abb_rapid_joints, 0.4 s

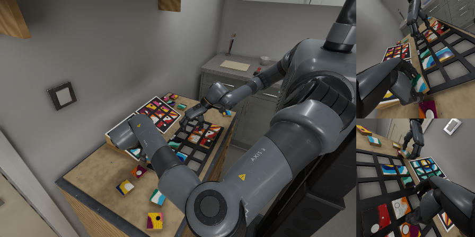R joints 24 44 -62 126 17 -64 42, 434 -5 81, 0 1 -100, 79 62 1, 61, tips 16 8 124, 27 85 125, 6 86 125, -13 40 67. L joints 25 63 -34 102 94 -61 -53, 526 240 77, 1 -1 -100, -22 98 -1, 45, tips 16 -16 123, 26 -77 124, 6 -78 124, -13 -42 57. Torso joints 784. Base. Camera 185 631 645, 37 -71 -60, -88 -48 3
T_ROB_R: MoveAbsJ [24.2,43.6,-62.3,126.5,16.7,-64.4,42.1], vmax, fine, tool0;
T_ROB_R: g_MoveTo 61.4;
T_ROB_R: Set_thumb [16.3,7.8,123.6];
T_ROB_R: Set_index [27.1,85.4,124.6];
T_ROB_R: Set_middle [5.6,85.9,124.5];
T_ROB_R: Set_ring [-13.1,40.3,66.8];
T_ROB_L: MoveAbsJ [24.5,62.8,-34.3,102.3,94.1,-61.2,-52.7], vmax, fine, tool0;
T_ROB_L: g_MoveTo 45.2;
T_ROB_L: Set_thumb [16.0,-15.8,123.3];
T_ROB_L: Set_index [26.3,-77.4,124.4];
T_ROB_L: Set_middle [5.6,-77.5,124.5];
T_ROB_L: Set_ring [-13.5,-42.1,57.2];
Set_torso [783.8];
Set_base [0.0,0.0,0.0];

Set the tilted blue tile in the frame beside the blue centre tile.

T_ROB_R: MoveAbsJ [6.9,49.3,-56.6,135.6,-3.3,-78.2,67.1], vmax, fine, tool0;
T_ROB_R: g_MoveTo 61.5;
T_ROB_R: Set_thumb [16.4,7.6,123.6];
T_ROB_R: Set_index [26.7,85.6,124.6];
T_ROB_R: Set_middle [5.6,85.7,124.6];
T_ROB_R: Set_ring [-13.3,40.3,66.9];
T_ROB_L: MoveAbsJ [29.0,61.3,-38.6,104.2,101.6,-76.4,-76.1], vmax, fine, tool0;
T_ROB_L: g_MoveTo 30.2;
T_ROB_L: Set_thumb [16.9,-28.9,121.4];
T_ROB_L: Set_index [25.4,-70.2,123.5];
T_ROB_L: Set_middle [5.6,-71.0,122.5];
T_ROB_L: Set_ring [-13.2,-41.4,57.6];
Set_torso [782.8];
Set_base [0.1,0.0,0.0];
